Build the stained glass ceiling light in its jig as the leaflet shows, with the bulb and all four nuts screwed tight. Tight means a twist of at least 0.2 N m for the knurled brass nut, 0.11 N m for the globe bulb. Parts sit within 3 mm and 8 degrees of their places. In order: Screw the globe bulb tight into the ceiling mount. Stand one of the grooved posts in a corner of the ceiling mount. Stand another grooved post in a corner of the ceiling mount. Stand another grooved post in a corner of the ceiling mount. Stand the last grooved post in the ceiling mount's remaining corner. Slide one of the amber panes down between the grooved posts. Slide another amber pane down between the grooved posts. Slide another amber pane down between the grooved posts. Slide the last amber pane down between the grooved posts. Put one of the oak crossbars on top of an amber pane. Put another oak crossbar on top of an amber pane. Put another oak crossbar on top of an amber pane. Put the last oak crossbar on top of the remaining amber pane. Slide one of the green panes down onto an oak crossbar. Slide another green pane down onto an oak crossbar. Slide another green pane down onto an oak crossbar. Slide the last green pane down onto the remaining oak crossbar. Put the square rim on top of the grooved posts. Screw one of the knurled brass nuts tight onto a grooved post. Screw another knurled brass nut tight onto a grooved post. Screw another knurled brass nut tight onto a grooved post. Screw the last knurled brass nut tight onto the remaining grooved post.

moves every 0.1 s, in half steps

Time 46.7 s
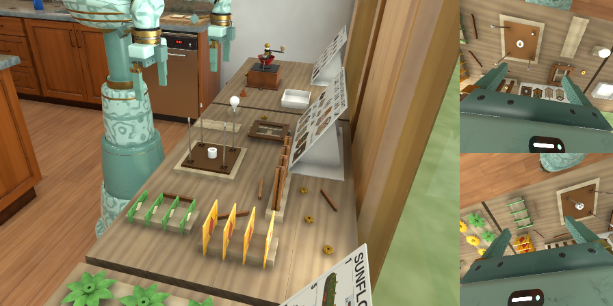C531 R451584471500600500533500594110e384507454 L495585535500600500534500594110e461525598

hold
L502498501
L513496502498502496500
L528490504497504491500e525496519
R499498502 L545484508493508486500e544490534
L555482515491510484500e558482546
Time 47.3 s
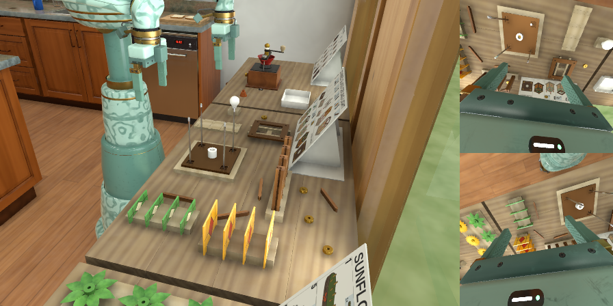C531 R451584471501600500533500594110e384507454 L501583536506600497537501593110e467524602

L562482527492512483500e568474557
L561486541494514484500e574466569
L556492559497516491500e578456578
L550500584501514496500e575444589
L543508608503508499500e568436596
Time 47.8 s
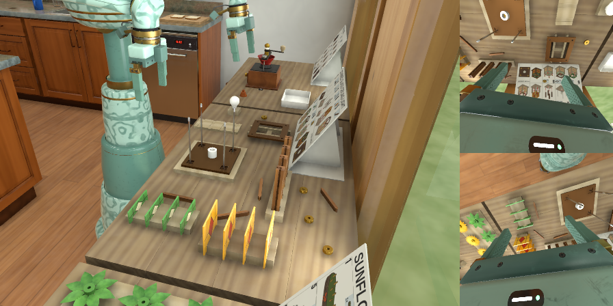C531 R451584471500600500533500594110e384507454 L516581550517598492549499587110e487513622

L532514628506502506500e557430598
L521516641507494512500e544428597
L510514646507488514500e530430592
L500510637506486516500e518436582
L493506623505484518500e508446570
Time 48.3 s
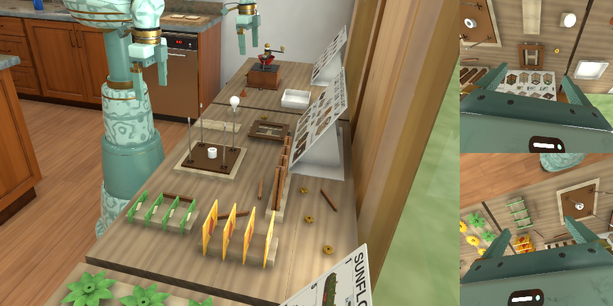C531 R451584471500600500533500594110e384507454 L521585583510599497545498589110e497495648

L489504599504482515500e501460556
L489502570502486511500e500470539
L492500538501492506500e500482522
L497498515
L499498502
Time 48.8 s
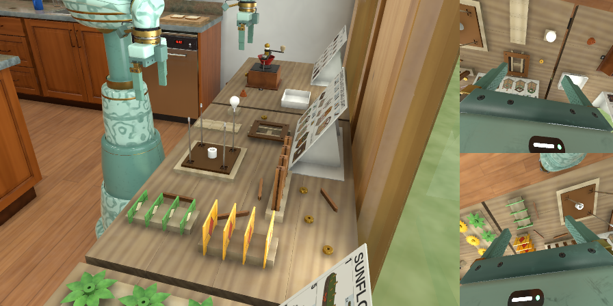C531 R451584471500600500533500594110e384507454 L519585603500600500534500594110e497488658

hold
hold
hold
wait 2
Re499502497 L500498500e502502501
R500498500 Le502506501
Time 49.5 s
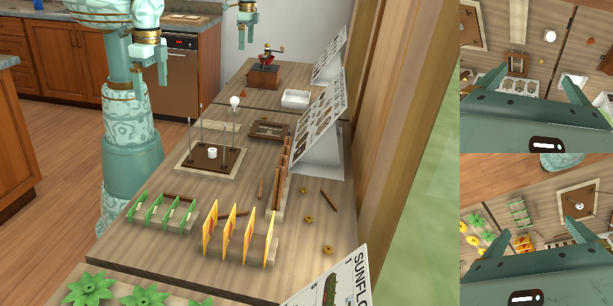C531 R451584471501600500533500594110e384508454 L519585603500600500534500594110e498488658

Re498506496 Le501506506
Re498508496 Le501506506
Re499510494 Le501506506
Re500510493 Le501508506
Re500510493 Le503510507
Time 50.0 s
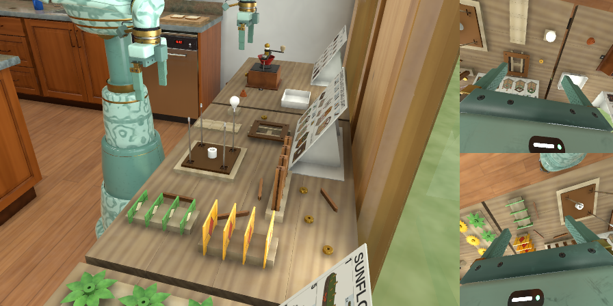C531 R451584471500600500533500594110e383510452 L519585603500600500534500594110e498490659

Re498512492 Le502510508
Re500514493 Le502510508
Re500514493 L499498502e502512508
R500498500e498516492 Le502514508
Re498518492 Le502516508
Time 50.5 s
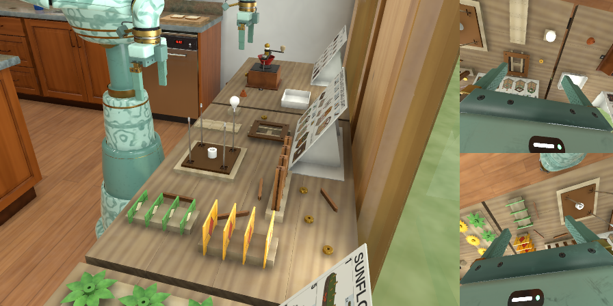C531 R451584471501600500533500594110e383514450 L519585603500600500534500594110e498493662

Re501518491 Le502516508
R500498500e501518491 Le502516508
Re501518491 Le501518510
Re501518491 Le501518510
R499500502e501520491 Le500518507
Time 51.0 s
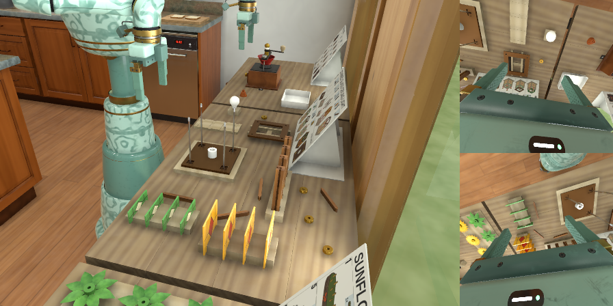C531 R451583471501600499533500594110e383519448 L519585603500600500534500594110e498498664

Re501520491 L499498502e500518507
Re501520491 Le500518507
Re501520491 Le500520507
Re501522491 Le500520507
R500498500e503524492 Le500522507
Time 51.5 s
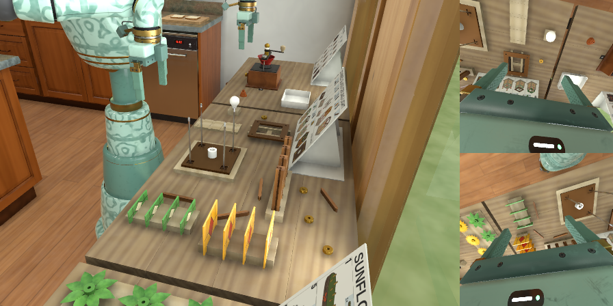C531 R451584471501600499533500594110e383524445 L519585603500600500534500594110e498503667

Re503524492 Le500522507
R499498502e503522492 Le501522506
Re503522492 Le499522504
Re503524495 Le499522504
R500500500e503522495 L498498499e499518504
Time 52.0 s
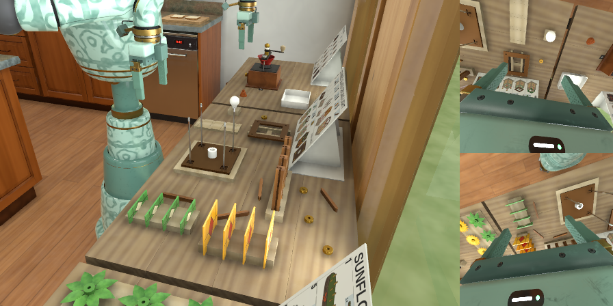C531 R451583471501600499533500594110e384531443 L519585603500600500535500594110e498509669

Re503520495 Le501518503
Re503520495 Le501518503
Re503520495 Le499518504
Re503520495 L499500502e499516504
Re503520495 Le501516503
